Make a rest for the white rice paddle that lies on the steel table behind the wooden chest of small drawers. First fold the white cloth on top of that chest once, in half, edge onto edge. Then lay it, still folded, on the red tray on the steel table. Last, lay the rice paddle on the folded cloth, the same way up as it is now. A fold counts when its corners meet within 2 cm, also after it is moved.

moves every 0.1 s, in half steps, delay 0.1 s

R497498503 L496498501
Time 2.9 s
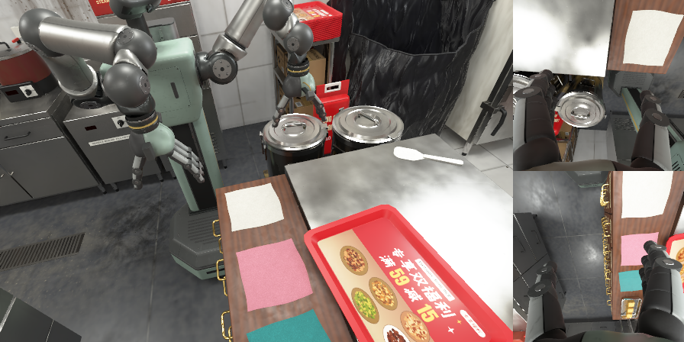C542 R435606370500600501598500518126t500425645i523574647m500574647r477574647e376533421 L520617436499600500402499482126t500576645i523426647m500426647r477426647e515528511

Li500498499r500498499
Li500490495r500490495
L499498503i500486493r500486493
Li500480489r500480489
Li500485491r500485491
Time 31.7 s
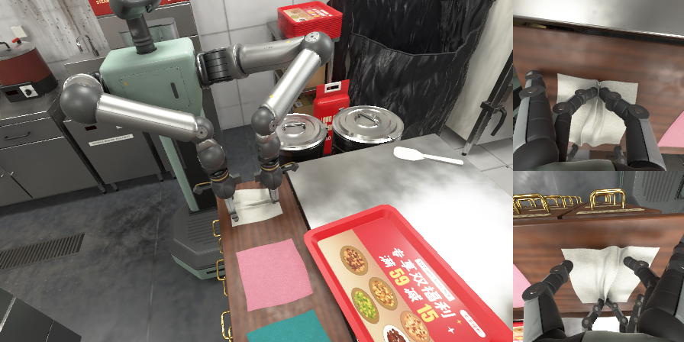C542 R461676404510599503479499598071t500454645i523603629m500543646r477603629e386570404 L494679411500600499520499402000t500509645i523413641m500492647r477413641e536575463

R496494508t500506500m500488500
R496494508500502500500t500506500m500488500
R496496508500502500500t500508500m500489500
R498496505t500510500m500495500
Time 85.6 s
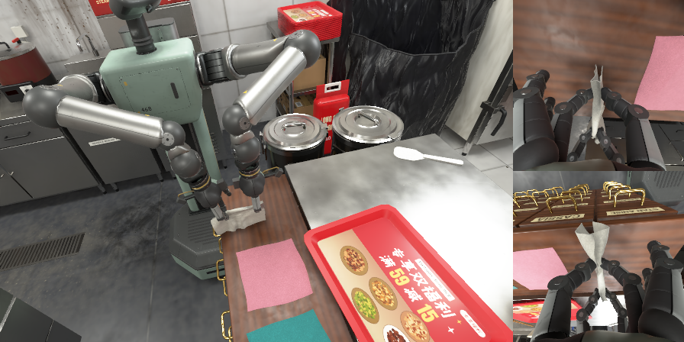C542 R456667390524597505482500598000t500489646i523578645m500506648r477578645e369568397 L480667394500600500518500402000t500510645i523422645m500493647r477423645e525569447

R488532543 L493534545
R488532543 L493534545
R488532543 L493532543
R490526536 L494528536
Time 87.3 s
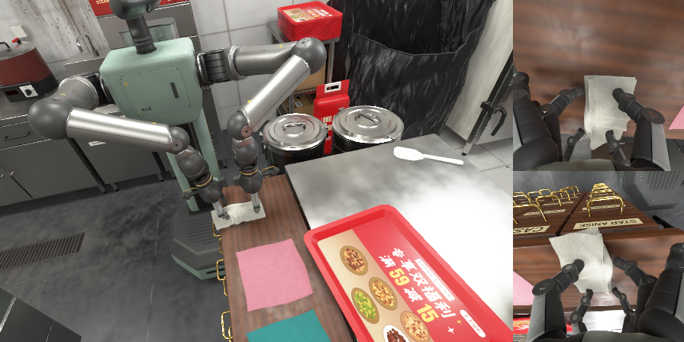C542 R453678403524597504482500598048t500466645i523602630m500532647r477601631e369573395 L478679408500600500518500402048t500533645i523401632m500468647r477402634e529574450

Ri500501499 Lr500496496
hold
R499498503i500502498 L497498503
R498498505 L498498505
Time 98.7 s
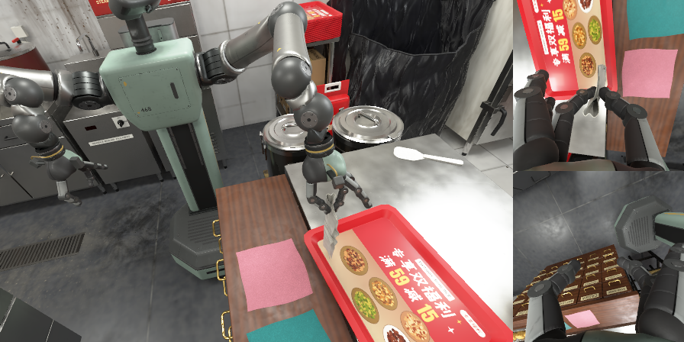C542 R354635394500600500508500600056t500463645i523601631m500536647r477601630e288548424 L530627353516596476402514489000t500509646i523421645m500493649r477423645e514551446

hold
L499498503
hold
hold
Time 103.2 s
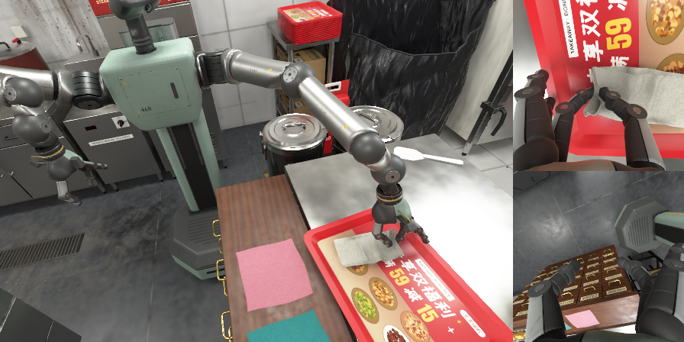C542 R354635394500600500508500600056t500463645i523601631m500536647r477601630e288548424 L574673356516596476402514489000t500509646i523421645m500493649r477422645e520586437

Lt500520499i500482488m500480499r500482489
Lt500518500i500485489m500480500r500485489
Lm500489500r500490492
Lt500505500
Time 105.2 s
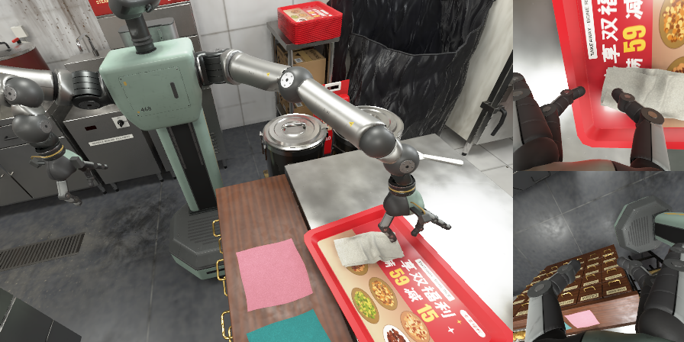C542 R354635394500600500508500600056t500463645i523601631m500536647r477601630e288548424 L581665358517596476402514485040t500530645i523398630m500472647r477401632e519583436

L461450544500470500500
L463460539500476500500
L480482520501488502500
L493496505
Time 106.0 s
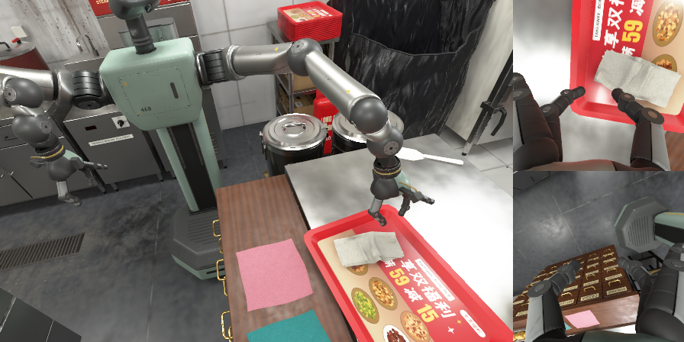C542 R354635394500600501508499600056t500463645i523601631m500536647r477601630e288548424 L575656366521596480407514466040t500530645i523398630m500472647r477401632e527573448

L552502571496484501500
L558502577494480502500
L561504580496478501500e532520552
L561502578496480501500e529528549
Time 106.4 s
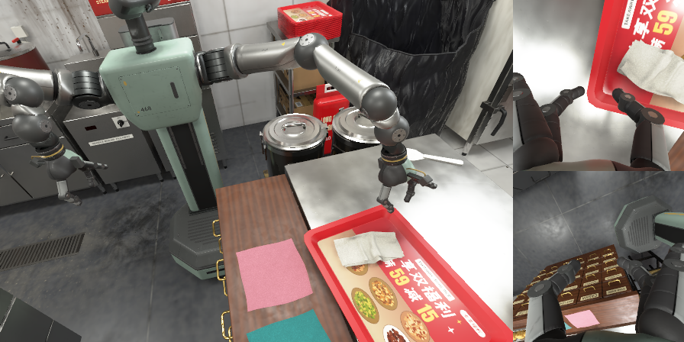C542 R354635394500600500508500600056t500463645i523601631m500536647r477601630e288548424 L587657381523595480412512453042t500531645i523398630m500471647r477401632e535575461

L561504580496480501500
L562502582496478500500
L561500580494478500500
L561502580494478502500
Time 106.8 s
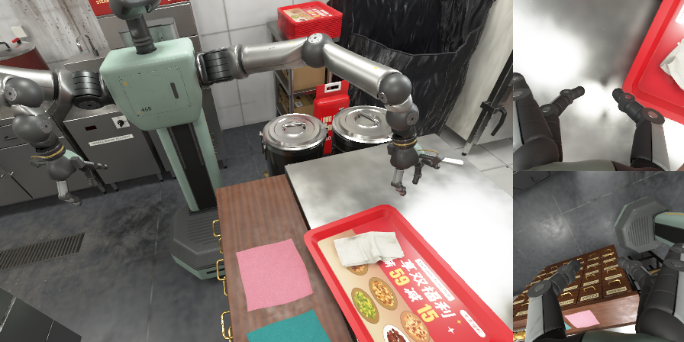C542 R354635394500600500508500600056t500463645i523601631m500536647r477601630e288548424 L601658398525595481421509439042t500531645i523398630m500471647r477401632e541579473

L561502578496478501500
L561502578496478501500
L561502578496480500500
L561502580496480500500
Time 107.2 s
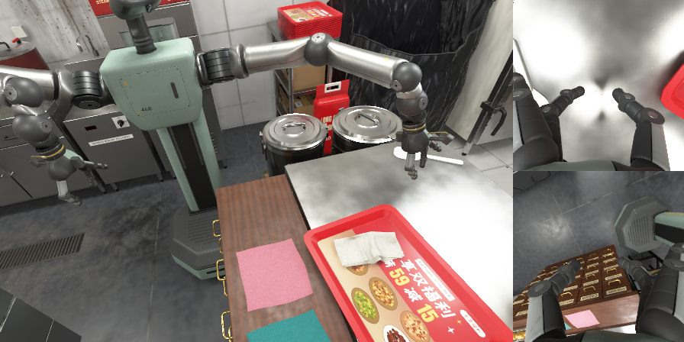C542 R354635394500600500508500600056t500463645i523601631m500536647r477601630e288548424 L616659415527595482432505427042t500531645i523398630m500471647r477401632e543582480

L559502580496478501500
L559502580496478501500
L557500575496480500500
L556500571496480500500e493528458
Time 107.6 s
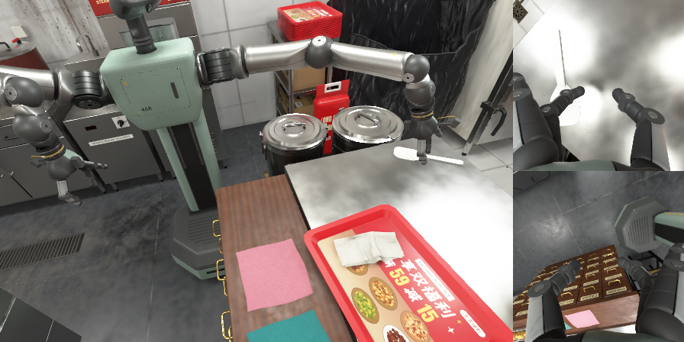C542 R354635394500600500508500600056t500463645i523601631m500536647r477601630e288548424 L630661433528594483445502417042t500531645i523398630m500471647r477401632e542585477

L544498556497484499500e489536453
L532496539499490498500
L517496522499494498500
hold
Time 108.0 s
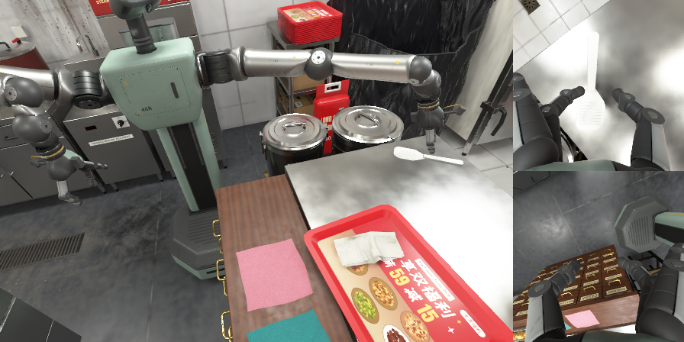C542 R354635394500600500508500600056t500463645i523601631m500536647r477601630e288548424 L639661443530594485453500411042t500531645i523398630m500471647r477401632e541592471

hold
hold
hold
hold
L494496502
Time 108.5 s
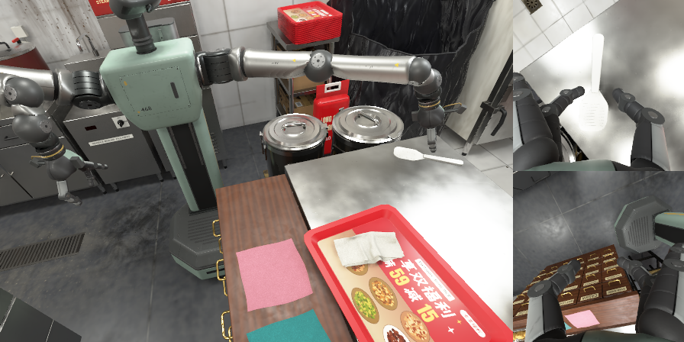C542 R354635394500600500508500600056t500463645i523601631m500536647r477601630e288548424 L640661443531594485454500411042t500531645i523398630m500471647r477401632e541592471

hold
L494496502
hold
hold
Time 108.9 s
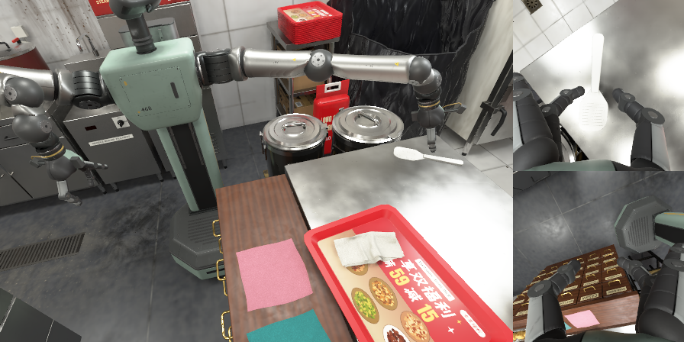C542 R354635394500600500508500600056t500463645i523601631m500536647r477601630e288548424 L639661443531594485454500411042t500531645i523398630m500471647r477401632e541591471

L498520505
L500544506502500499500
L502556506504498499500
L502554506503498497500
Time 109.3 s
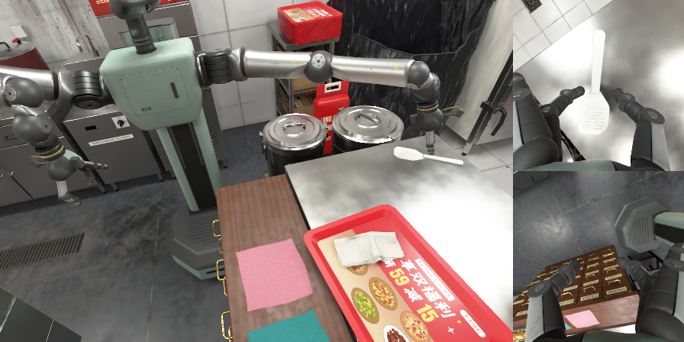C542 R354635394500600500508500600056t500463645i523601631m500536647r477601630e288548424 L640667444531594486454501411042t500531645i523398630m500471647r477401632e541595472

L500544504
L497528503
L496512501500500500500
hold
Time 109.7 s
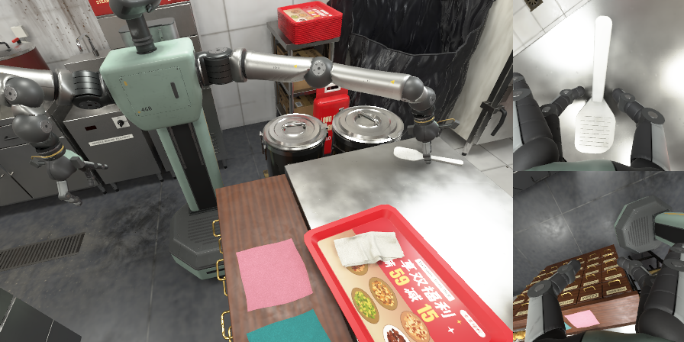C542 R354635394500600500508500600056t500463645i523601631m500536647r477601630e288548424 L640676444532594486455502411041t500530645i523398630m500471647r477401632e541598473

hold
Lt500501500
L497504503t500499500m500502500r500496497
Lt500496500m500505500
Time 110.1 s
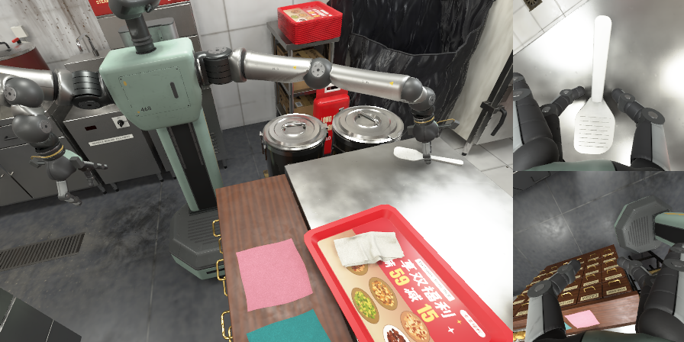C542 R354635394500600500508500600056t500463645i523601631m500536647r477601630e288548424 L640676444532594486455502411041t500530645i523398630m500471647r477401632e541599473

hold
Lt500496500m500505500
Lt500496500m500505500
Lt500496500m500505500
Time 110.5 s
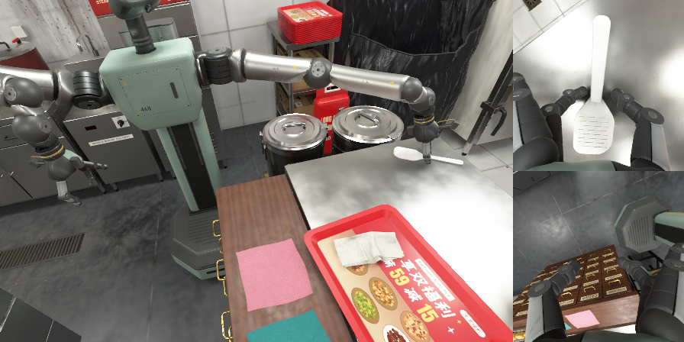C542 R354635394500600500508500600056t500463645i523601631m500536647r477601630e288548424 L640676444531594486455502411034t500528645i523398630m500477647r477398629e541598473

Lt500496500m500505500
Lt500496500m500505500
Lt500495500m500505500
Lm500505500
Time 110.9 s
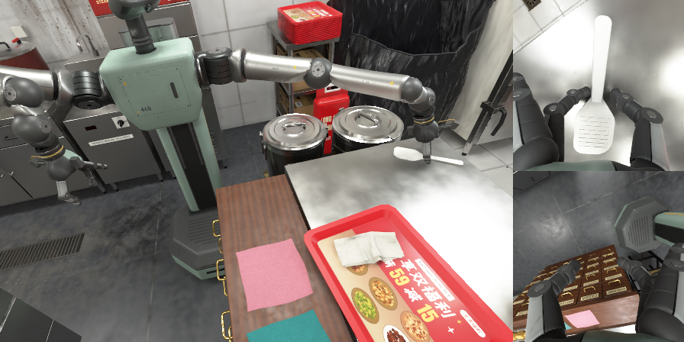C542 R354635394500600500508500600056t500463645i523601631m500536647r477601630e288548424 L640676444531594486455502411027t500527645i523398630m500482647r477397629e541598473

Lm500505500
Lt500495500m500505500
Lm500505500
Lt500495500m500505500
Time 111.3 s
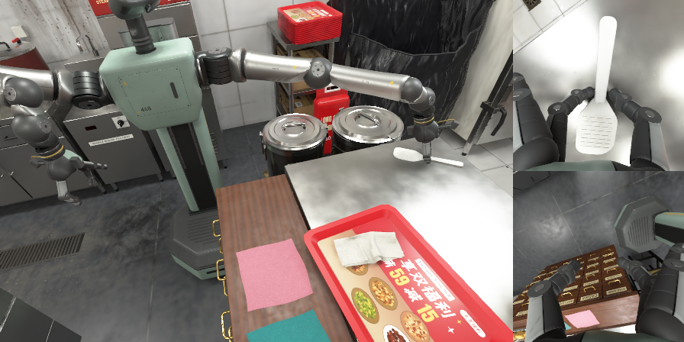C542 R354635394500600500508500600056t500463645i523601631m500536647r477601630e288548424 L640676444531594486455502411019t500525645i523398630m500488647r477397629e541598473

Lt500495500m500506500
Lt500497499m500505498
Lt500491497i500502502m500512494r500503503
Lt500485495i500506505m500519489r500506505
Lt500484494i500508506m500520489r500506505
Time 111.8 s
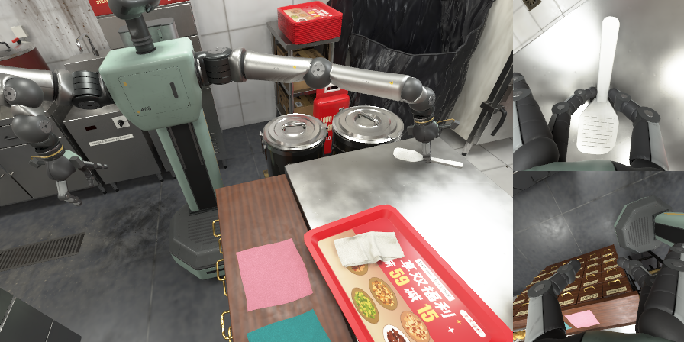C542 R354635394500600500508500600056t500463645i523601631m500536647r477601630e288548424 L640676444531594486455502411015t500524645i523399630m500492646r477399630e541598473

Lt500484495i500507506r500506505
Li500506505r500506505
Li500507504r500506505
Lr500506504
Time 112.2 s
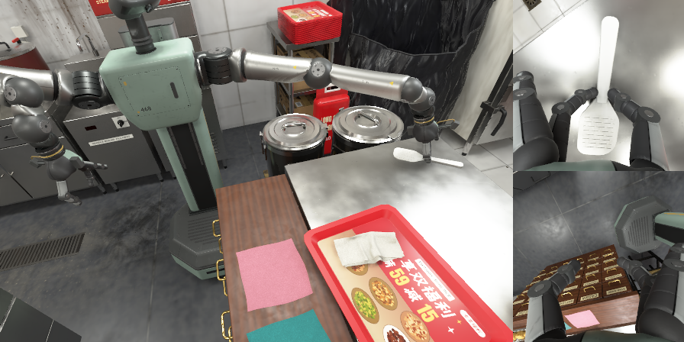C542 R354635394500600500508500600056t500463645i523601631m500536647r477601630e288548424 L640676444531594486455502411013t500523644i523407637m500492646r477406636e541598473

L498502505
L498492505i500498499r500503502
L496480506r500504502
L493468505t500487496m500517492r500504503
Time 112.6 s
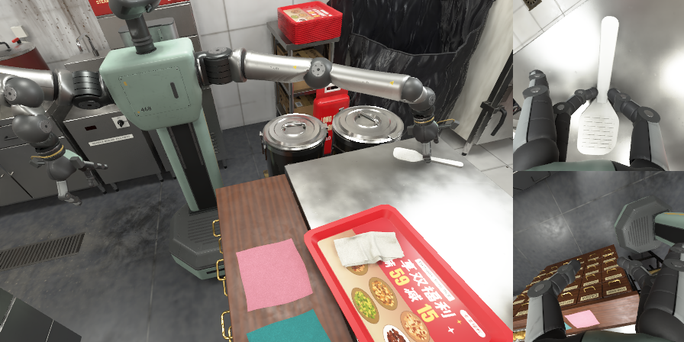C542 R354635394500600500508500600056t500463645i523601631m500536647r477601630e288548424 L640675445531594487455502411013t500523645i523415642m500492646r477411640e542597473

L488462502t500492498i500498499m500510496r500504502
L486462503t500493498m500508497
L487470505r500498499
L491482505m500509496
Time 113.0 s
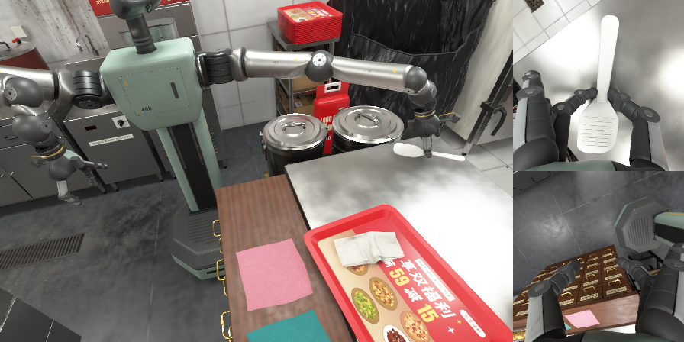C542 R354635394500600500508500600056t500463645i523601631m500536647r477601630e288548424 L639669445532594487455503411014t500523645i523412641m500491647r477417644e542593475

L494492502
hold
hold
L483488489500498500500
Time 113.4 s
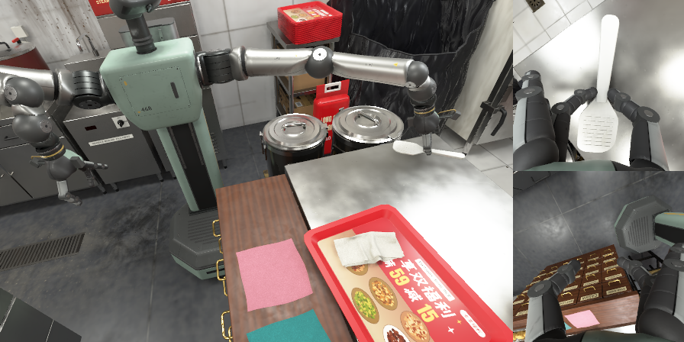C542 R354635394500600500508500600056t500463645i523601631m500536647r477601630e288548424 L638667445532594487455503411015t500523645i523412641m500491647r477413641e542591476

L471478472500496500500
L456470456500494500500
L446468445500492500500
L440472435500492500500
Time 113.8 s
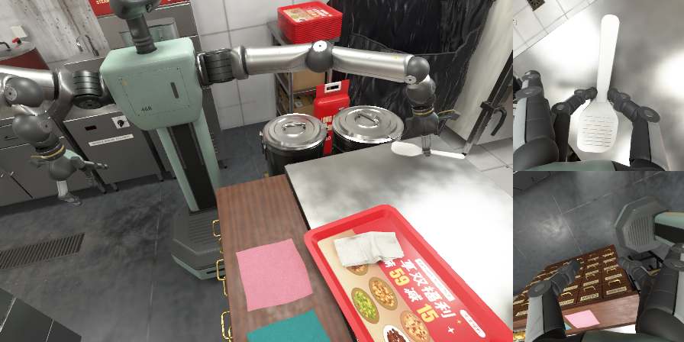C542 R354635394500600500508500600056t500463645i523601631m500536647r477601630e288548424 L632662438532594488458503409015t500523645i523412641m500491647r477413641e544585482

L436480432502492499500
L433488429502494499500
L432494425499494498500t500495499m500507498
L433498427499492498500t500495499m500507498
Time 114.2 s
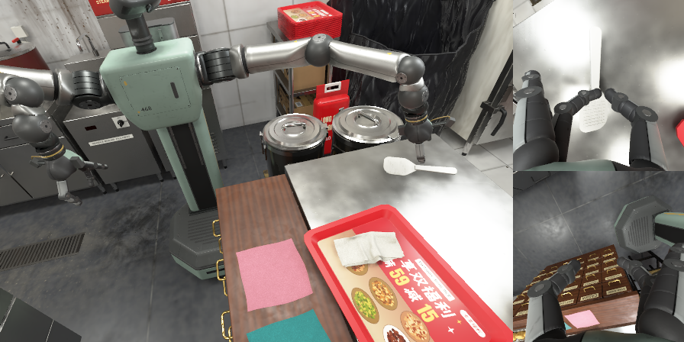C542 R354635394500600500508500600056t500463645i523601631m500536647r477601630e288548424 L618659422534594491463504407000t500517643i523412641m500499643r477413641e543583481

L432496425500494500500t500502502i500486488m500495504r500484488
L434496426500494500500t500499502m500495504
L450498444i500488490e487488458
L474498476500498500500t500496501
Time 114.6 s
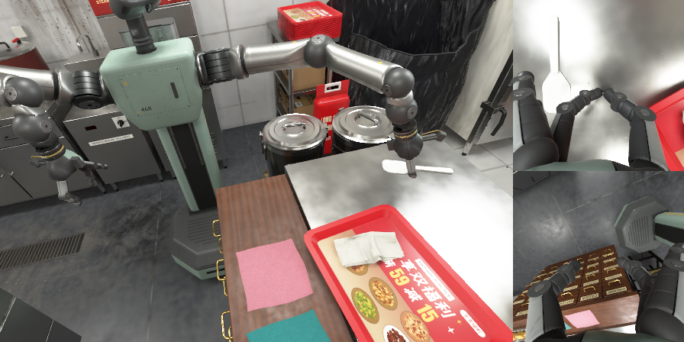C542 R354635394500600500508500600056t500463645i523601631m500536647r477601630e288548424 L604659405535593492468504405002t500516645i523401632m500497646r477401632e541581473

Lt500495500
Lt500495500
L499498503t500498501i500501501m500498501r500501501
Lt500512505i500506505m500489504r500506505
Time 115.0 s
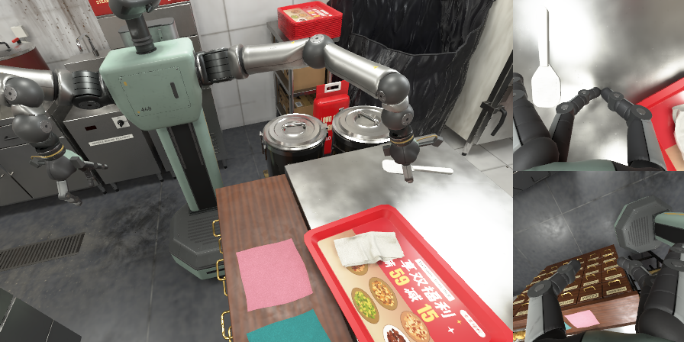C542 R354635394500600500508500600056t500463645i523601631m500536647r477601630e288548424 L603659404535593493469504405000t500512645i523397629m500496647r477397629e540580472

L496496500t500534507i500516512m500468507r500516512
Lt500553502i500523515m500442501r500519513
Lt500546498i500521512m500444496r500522512
Lt500534494i500515507
